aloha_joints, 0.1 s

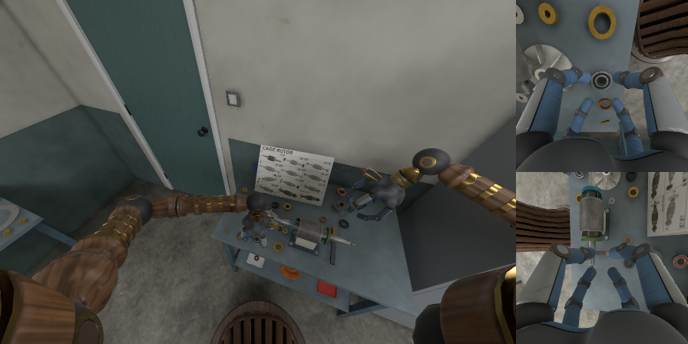R joints 92 80 -94 120 101 -79 93, 495 -401 286, 0 42 -91, 40 -83 -39, 41, tips 0 -31 179, 31 0 179, 0 30 179, -30 0 179. L joints 33 59 -108 114 55 -88 112, 480 1 67, 0 0 -100, -91 -42 0, 62, tips 0 41 179, 41 0 179, 0 -41 179, -41 0 179. Torso joints 469. Base. Head 0 46. Camera 116 -3 895, 69 0 -72, 0 -100 0
[0.576, 1.030, -1.879, 1.995, 0.951, -1.542, 1.948, 0.32, 0.000, 0.041, 0.179, 0.041, 0.000, 0.179, 0.000, -0.041, 0.179, -0.041, 0.000, 0.179, 1.601, 1.389, -1.649, 2.099, 1.757, -1.385, 1.625, 0.21, 0.000, -0.031, 0.179, 0.031, 0.000, 0.179, 0.000, 0.030, 0.179, -0.030, 0.000, 0.179, 0.469, 0.000, 0.000, 0.000, -0.002, 0.804]

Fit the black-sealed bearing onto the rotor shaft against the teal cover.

[0.580, 1.019, -1.892, 1.978, 0.938, -1.528, 1.937, 0.32, 0.000, 0.041, 0.179, 0.041, 0.000, 0.179, 0.000, -0.041, 0.179, -0.041, 0.000, 0.179, 1.601, 1.389, -1.648, 2.099, 1.758, -1.386, 1.625, 0.22, 0.000, -0.030, 0.179, 0.031, 0.000, 0.179, 0.000, 0.031, 0.179, -0.031, 0.000, 0.179, 0.469, 0.000, 0.000, 0.000, -0.004, 0.807]
